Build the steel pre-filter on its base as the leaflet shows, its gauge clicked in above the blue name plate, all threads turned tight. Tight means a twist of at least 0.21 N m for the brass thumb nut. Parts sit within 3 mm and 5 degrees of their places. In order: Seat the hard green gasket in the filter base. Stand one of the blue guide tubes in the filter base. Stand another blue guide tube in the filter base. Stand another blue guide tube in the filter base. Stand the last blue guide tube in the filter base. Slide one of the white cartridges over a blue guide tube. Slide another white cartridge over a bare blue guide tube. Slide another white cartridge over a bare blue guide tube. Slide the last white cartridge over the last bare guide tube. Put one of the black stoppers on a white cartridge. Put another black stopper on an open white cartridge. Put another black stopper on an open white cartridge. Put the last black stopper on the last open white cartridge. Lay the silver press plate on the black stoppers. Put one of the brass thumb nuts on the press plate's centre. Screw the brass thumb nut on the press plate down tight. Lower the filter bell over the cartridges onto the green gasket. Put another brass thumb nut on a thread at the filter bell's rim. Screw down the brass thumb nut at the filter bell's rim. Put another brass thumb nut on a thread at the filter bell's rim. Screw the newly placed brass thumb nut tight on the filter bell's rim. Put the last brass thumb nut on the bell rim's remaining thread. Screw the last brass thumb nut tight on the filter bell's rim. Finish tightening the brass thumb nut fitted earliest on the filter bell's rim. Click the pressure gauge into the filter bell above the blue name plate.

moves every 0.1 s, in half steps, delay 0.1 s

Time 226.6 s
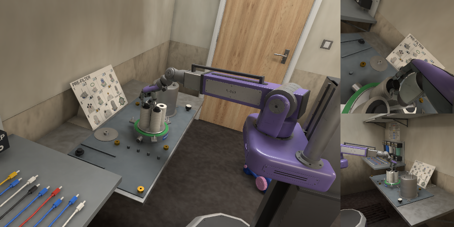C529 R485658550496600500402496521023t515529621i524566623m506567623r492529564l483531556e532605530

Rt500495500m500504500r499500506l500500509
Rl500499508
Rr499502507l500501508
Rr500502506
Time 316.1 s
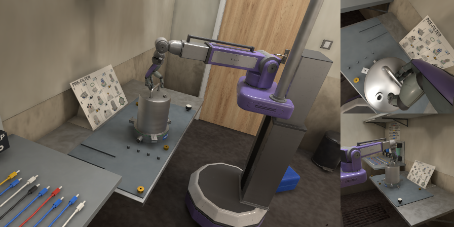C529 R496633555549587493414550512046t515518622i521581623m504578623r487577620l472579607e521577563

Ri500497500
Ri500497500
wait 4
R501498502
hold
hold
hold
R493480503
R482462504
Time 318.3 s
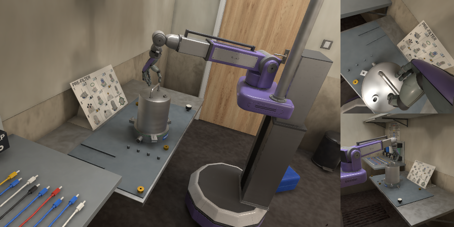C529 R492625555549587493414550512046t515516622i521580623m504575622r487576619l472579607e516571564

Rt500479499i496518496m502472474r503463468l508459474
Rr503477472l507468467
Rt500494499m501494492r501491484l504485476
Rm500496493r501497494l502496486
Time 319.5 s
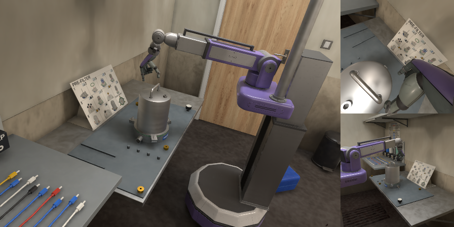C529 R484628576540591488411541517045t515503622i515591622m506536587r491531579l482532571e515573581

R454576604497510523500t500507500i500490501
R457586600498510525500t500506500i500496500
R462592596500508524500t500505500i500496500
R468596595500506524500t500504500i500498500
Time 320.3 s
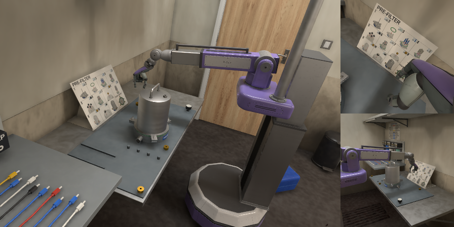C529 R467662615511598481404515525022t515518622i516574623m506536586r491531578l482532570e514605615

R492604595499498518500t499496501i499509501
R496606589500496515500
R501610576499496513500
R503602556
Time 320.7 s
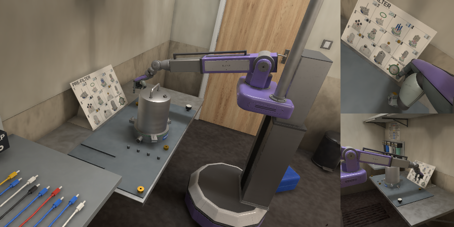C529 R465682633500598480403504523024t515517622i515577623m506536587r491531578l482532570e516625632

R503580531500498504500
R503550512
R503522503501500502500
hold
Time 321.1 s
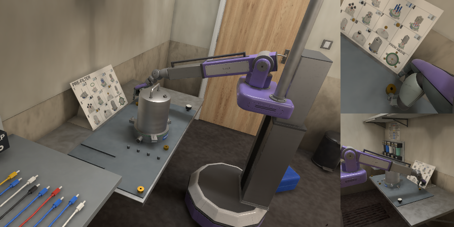C529 R465699641496598479402501521024t515518622i515577623m506536587r491531578l482532570e516641640

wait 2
R500498500
hold
R499498498
hold
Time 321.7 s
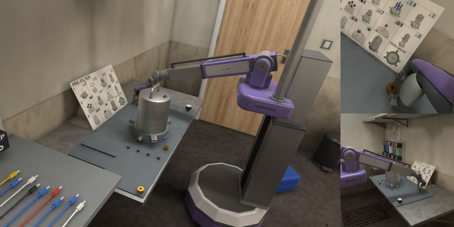C529 R465700641496598479402500521024t515518622i515577623m506536587r491531578l482532570e516642639

hold
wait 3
R502512499
R502524499
R502528499
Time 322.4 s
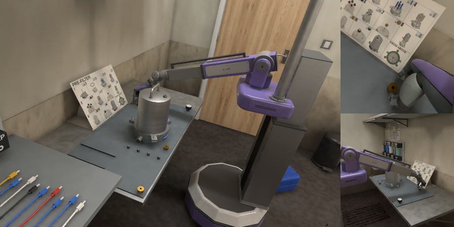C529 R465701640496598479402500521024t515518622i515577623m506536587r491531578l482532570e516643639

R502524499
R502514499
R502504499
hold
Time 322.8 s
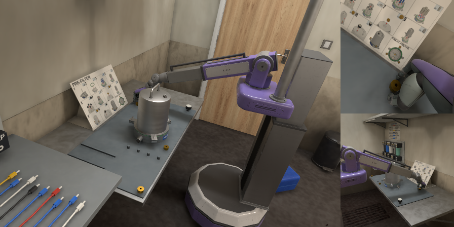C529 R465706640496598479402500521024t515518622i515577623m506536587r491531578l482532570e516647639

Rt500504500i500504500
Rt500508500i500501500
Rt500511500i500496500
Rt500511500i500494500
Rt500503500
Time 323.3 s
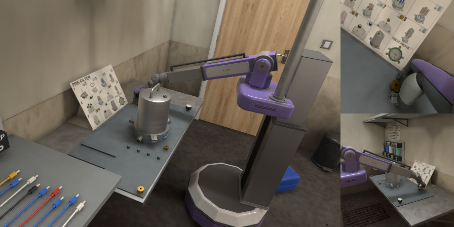C529 R465706640496598479402500521018t515524622i515578623m506536587r491531578l482532570e516647639

Rt500496500i500495500
Ri500493500
Ri500491499
Rt500502499i500495499
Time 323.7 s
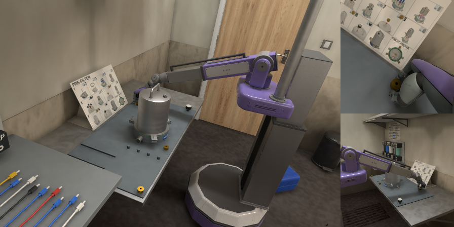C529 R465705640496598479402500521013t515525622i515571623m506536587r491531578l482532570e516647639

Rt501509498i501492499m500499498r500499498l500500499
Rt502516496i502488498m500498496r500499496l501499497
Rt502519495i503482496m500498496l502499496
Rt502517495m500498496r500499496l502500496
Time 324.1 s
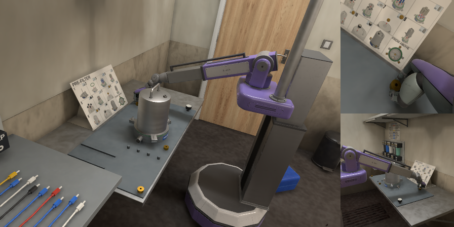C529 R465706640496598479402500521008t515527622i515566623m506535585r491531577l482532569e516647639

Rt502519494i503481495m500498496r500499496l502500496
Rm501498496r500499496l501499496
Ri502481495m501499496r500499496l501499496
Rm500499496r500499496l501499496
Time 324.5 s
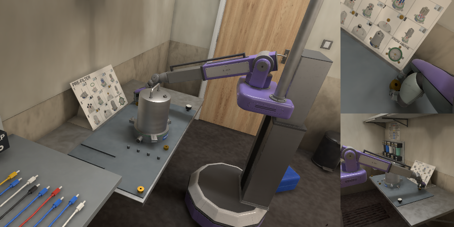C529 R465706640496598479402500521006t515527622i517565623m506533580r491530573l484531563e516647639

Rm500499496r500499496
Rm500499496r500499496l500500498
Rm500499496r500499496
hold
Rm500500497r500500496l500501499
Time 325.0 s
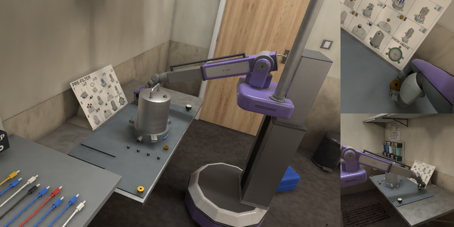C529 R465706640496598479402500521005t515527622i515565623m507531574r492528567l483530558e516647639

hold
hold
Rm500501498r500501498
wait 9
R500476491500496500500
R501456478500488500500
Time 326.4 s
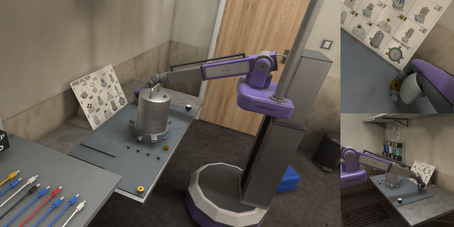C529 R465706640496598479402500521006t515527622i515565623m507532570r492529565l483531556e516647639

R500442445500470500500
R498444413500452500500
R495448386500436500500
R493452372499428498500
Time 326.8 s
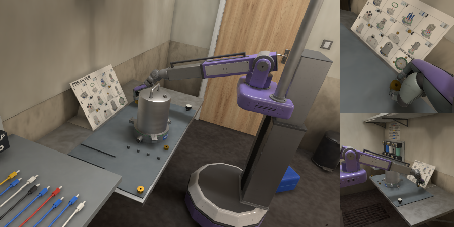C529 R464696630500598480400500503006t515527622i515565623m507532570r492529565l483531556e514639635

R492452365499424498500
R493454363497424499500
R496454364497424499500
R496454364497426499500
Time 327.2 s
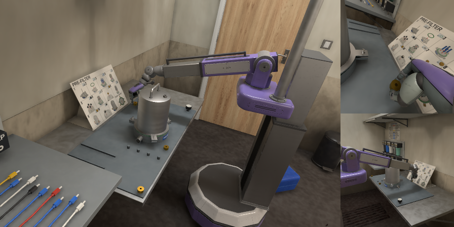C529 R463687605510598483411501455006t515527622i515565623m507532570r492529565l483531556e505631623

R496454364499424498500
R496460368499428498500
R495474386497438499500
R497490409497450499500
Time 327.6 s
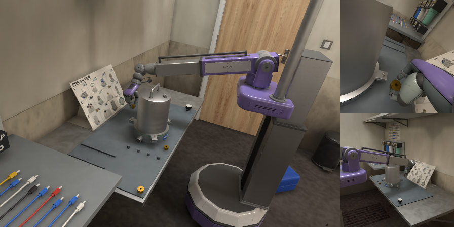C529 R462679578518598491444502418006t515527622i515565623m507532570r492529565l483531556e491624605

R499508444497468499500
R501522473500484500500
R501518493
R502506499498498501500
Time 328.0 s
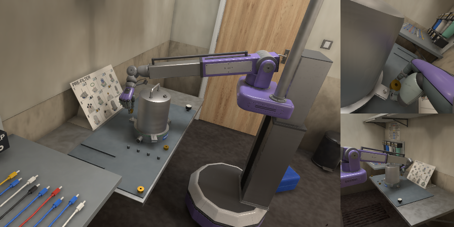C529 R462680565520598495466502406006t515527622i515565623m507532570r492529565l483531556e483625594

hold
hold
R503498501
hold
hold
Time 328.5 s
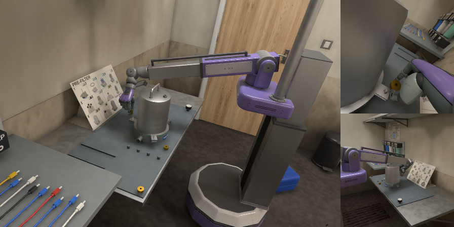C529 R462682565520598494466501406006t515527622i515565623m507532570r492529565l483531556e482627594

R505496502
hold
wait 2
R503498501
R505500502
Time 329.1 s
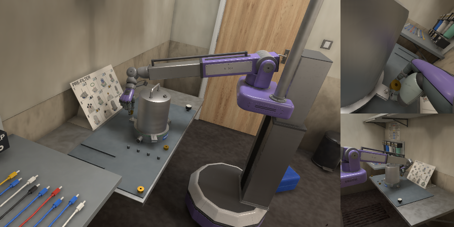C529 R462682565520598494466501406006t515527622i515565623m507532570r492529565l483531556e483626594

R508502503
R511504504502500499500
R513504505
R513504505
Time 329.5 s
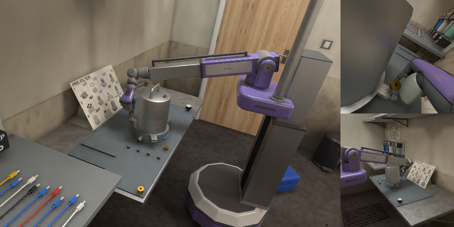C529 R463683565520598495466502406006t515527622i515565623m507532570r492529565l483531556e484627594

R513504505
R511504504
R510504502
R505506502
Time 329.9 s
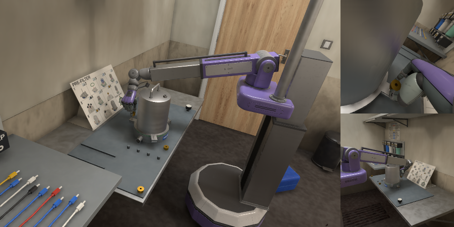C529 R466684566520598495466502406006t515527622i515565623m507532570r492529565l483531556e485628594

R503508503
R501508502
R503508501
R503508501
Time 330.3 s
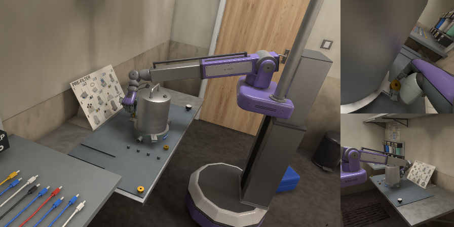C529 R466686566520598495466502406006t515527622i515565623m507532570r492529565l483531556e486630595

R503510501
R503510501
R503510501
R503508501
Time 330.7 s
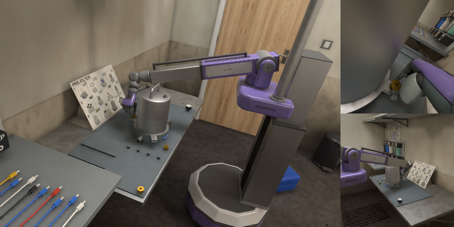C529 R466689566520598495466502406006t515527622i515565623m507532570r492529565l483531556e486632595

R501506502
hold
R503498501
hold
hold
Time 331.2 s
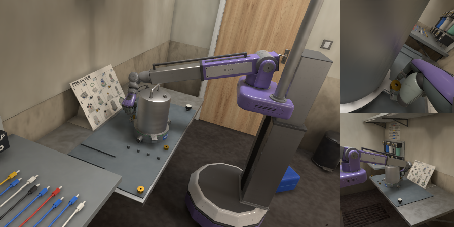C529 R466690566520598495466502406006t515527622i515565623m507532570r492529565l483531556e486633595

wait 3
Rt503518495i503483496r500500498
Rt501509498i501492499r500500499
Rt500500499i499500500r500500501l500500501
Rt500499500i500501500r500500501l501500500
Ri500501500r499500500l500500499
Rt500499500i500501500r500500499l500500499
Rt500499500
Rt500495500i499506500m500500502r500500501l500500502
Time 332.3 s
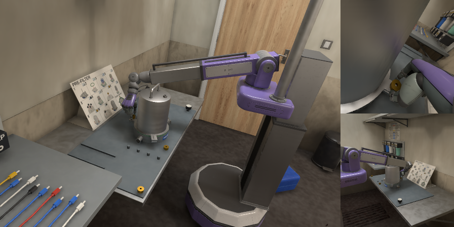C529 R466690566520598495466502406010t514525622i515567623m507532570r492529565l483531556e486633594

Rt501492500i500511500m500500506r500501507l500499505
Rm500501506r500501505l500500506
Rt500497500i500505500m499502510r500501504l500501510
Rm499502507r499502507l500502510
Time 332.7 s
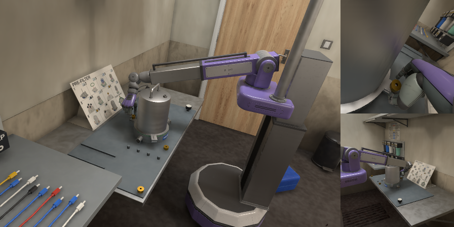C529 R466690566520598495466502406022t515518622i515577623m507533576r492529570l483530561e486633594

Rm500501504l500501506
Rm500501503r500501503l500501505
Rm500501503r500500501
Rr500500501l500501502
Rm500501503
Rm500501503
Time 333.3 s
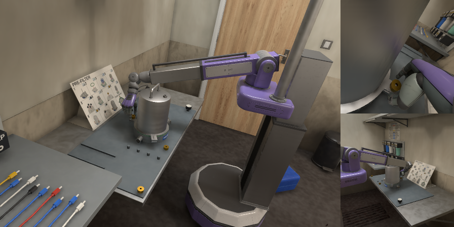C529 R466690566520598495466502406023t515518622i515577623m506535585r491531578l482532570e486633594

R506496504
R519496507
R530496508498500501500m500501501
R533496509496500502500
R522496510
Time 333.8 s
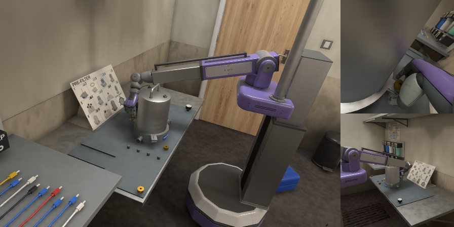C529 R470690567520598495466502406024t515518622i515577623m506536587r491531578l482532570e489633595

R504498509
R488498512
R481498515498500501500
R480498520
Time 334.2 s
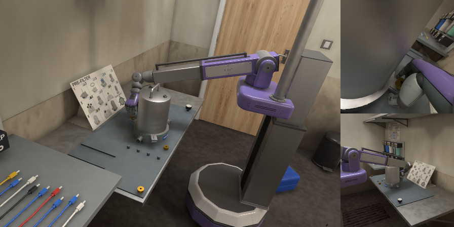C529 R470689569520598494466501406024t515518622i515578623m506536587r491531578l482532570e490633597

R476498524
R474498534i499495500
R486498546i499491500
R503498551i500488500
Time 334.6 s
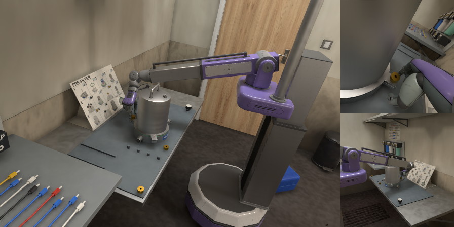C529 R465690573519598493467500406028t515518622i514585622m506537587r491531578l482532570e485634601

R517496534i501486500
R524496509i502489500
R526498490i501500500
R527500481i500504500
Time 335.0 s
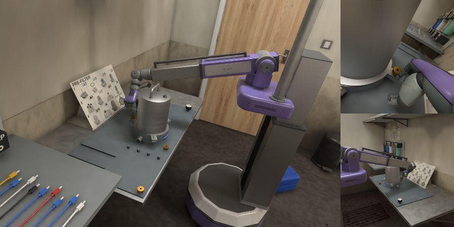C529 R467689578519598493466500406021t515518622i515572623m506537587r491531578l482532570e487634606

R528498474i500505500
R525498467i499506501
R514498454i499509501
R500498452i499512501
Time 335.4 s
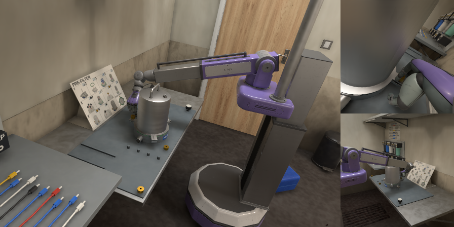C529 R472689574519598493466500406019t515518622i516569623m506537587r491531578l482532570e492633603

R484498470i499513500
R478498495
R480498513i500499500
R480498520i500496500
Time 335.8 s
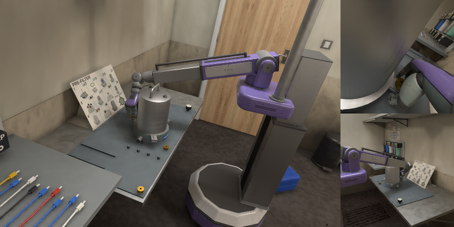C529 R469690569519598493466500406026t515518622i515581623m506537587r491531578l482532570e490634597

R478498523
R475498533i500493500
R486498546i500490500
R503498551i500488500
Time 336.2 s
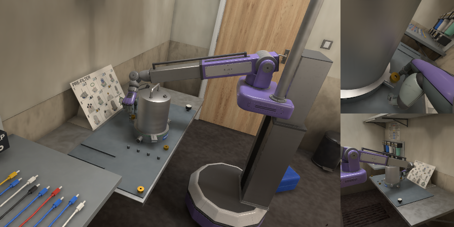C529 R465690573519598493467500406028t515518622i514585623m506537587r491531578l482532570e485634601

R517498534i501487500
R524496509
R526498490i500501500
R529498482i500504500
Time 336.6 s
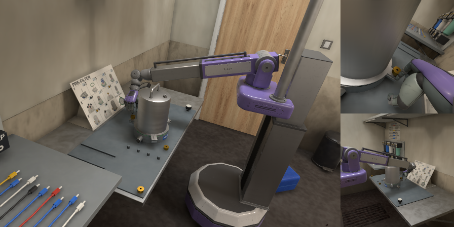C529 R467690578519598493466500406021t515518622i515572623m506537587r491531578l482532570e487634606

R529498476
R525498467i500506501
R513498455i500509501
R499498450i500512501
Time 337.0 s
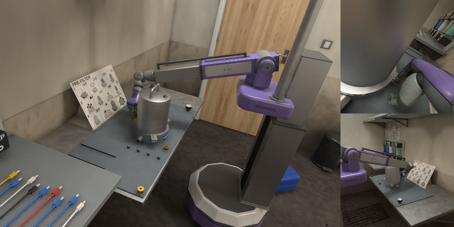C529 R472690574519598493466500406019t515518622i516569623m506537587r491531578l482532570e492634603

R486498469i499513500
R480498496
R480498513i499499500
R480498520i500496500
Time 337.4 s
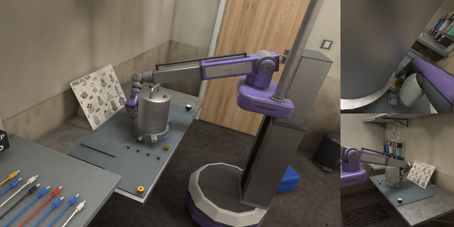C529 R469690569519598493466500406026t515518622i515581623m506537587r491531578l482532570e490634597

R476498524
R475498533i500494500
R486498546i499490500
R503498551i500488500
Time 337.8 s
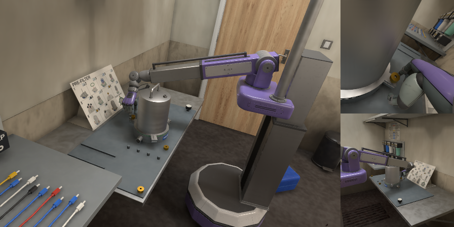C529 R465690573519598493467500406028t515518622i515585623m506537587r491531578l482532570e485634601

R518498536i501486500
R525496511i502490499
R526496490i500501500
R527498481i500505500
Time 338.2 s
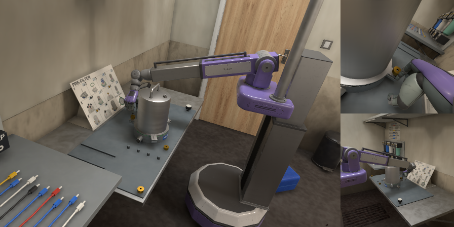C529 R467690579519598493466500406021t515518622i515571622m506537587r491531578l482532570e487634606

R528498474
R525498467i500507501
R513498455i500509501
R500500452i499512501
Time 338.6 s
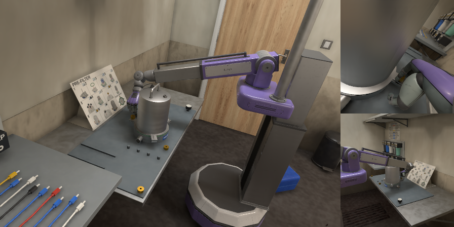C529 R472690574519598493466500406020t515518622i516569623m506537587r491531578l482532570e492634603

R496500467i499513500
Ri499506500
Ri500499500
Ri500496500
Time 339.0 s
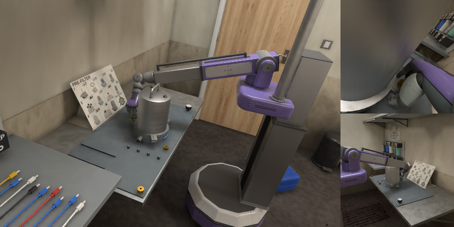C529 R472690568519598493466500406026t515518622i515581623m506537587r491531578l482532570e492634597

hold
hold
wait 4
R493498503
R484498507
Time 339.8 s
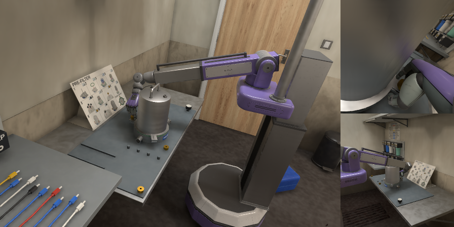C529 R472690568519598493466500406024t515518622i515577623m506537587r491531578l482532570e492634597

R480498513
R480496520
R477496526
R473498532i499495500
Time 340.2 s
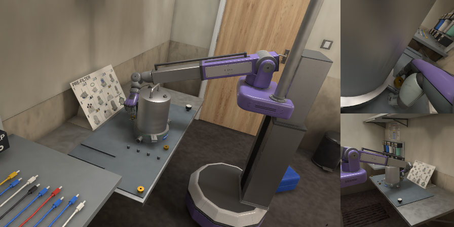C529 R468690570520598493467500406026t515518622i516581623m506537587r491531578l482532570e488634599

R483498545i499491500
R501498550i500488500
R516496536i501487500
R525496511i502490500
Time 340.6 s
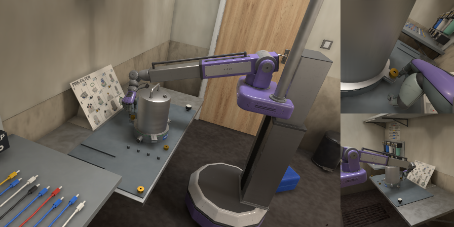C529 R464690577519598493466500406026t515518622i514581623m506537587r491531578l482532570e485634605

R525498493i501500500
R528498483i500504500
R529498476
R527498468i499507500
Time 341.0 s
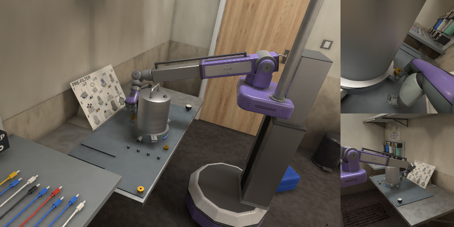C529 R469690577519598493466500406020t515518622i516571623m506537587r491531578l482532570e489634605

R515498456i499509501
R499498450i499512501
R485500467i499513501
R479500492
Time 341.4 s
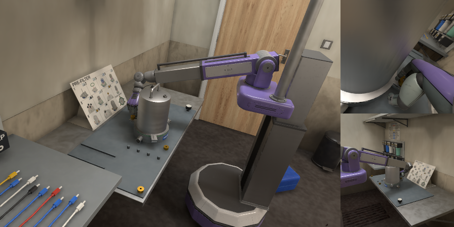C529 R472690570519598493466500406022t515518622i515574623m506537587r491531578l482532570e492634599

R481498511i500499500
R480496520i500496500
R478496523
R475498531i500494500
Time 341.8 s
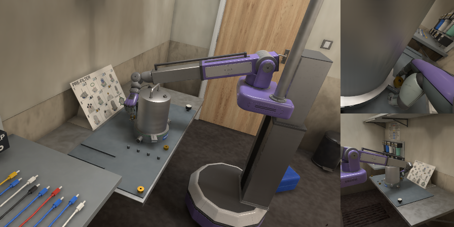C529 R468690570519598493466500406026t515518622i515582623m506537587r491531578l482532570e488634599

R485498544i500491500
R501498552i500489500
R516498536i501487500
R525498511i502489500
